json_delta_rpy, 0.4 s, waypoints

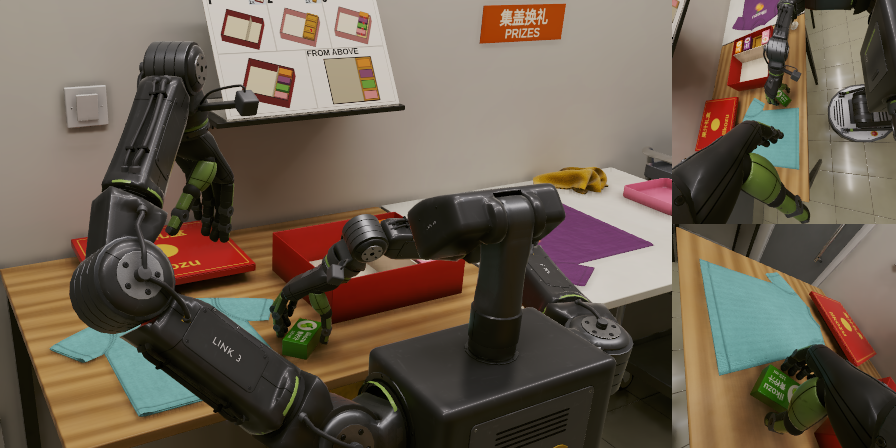R 447 55 32, -1 -1 -100, 74 68 -1, 65, tips 15 7 124, 21 87 126, 4 87 125, -13 88 122, -28 89 109. L 306 292 324, -24 33 -91, -52 75 41, 96, tips 15 12 123, 21 -106 124, 4 -106 125, -13 -107 122, -28 -104 102. Base. Camera -628 614 731, 80 -46 -37, -48 -87 4

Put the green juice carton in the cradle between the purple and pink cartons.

{"right": {"position": {"x": 0.5, "y": -1.1, "z": -0.2}, "grip": 0.61, "thumb": {"thumb_x": 0.0, "thumb_y": 6.0, "thumb_z": 0.0}, "index": {"index_x": 0.0, "index_y": -5.0, "index_z": 0.0}, "middle": {"middle_x": 0.0, "middle_y": -6.0, "middle_z": 0.0}, "ring": {"ring_x": 0.0, "ring_y": -6.0, "ring_z": 0.0}, "little": {"little_x": 0.0, "little_y": -5.0, "little_z": 0.0}}, "left": {"position": {"x": 0.0, "y": -0.1, "z": 0.0}, "rotation": {"roll": 0.1, "pitch": 0.0, "yaw": 0.0}}, "base": {"forward": 0.1, "left": -0.1, "turn_left": 0.0}}
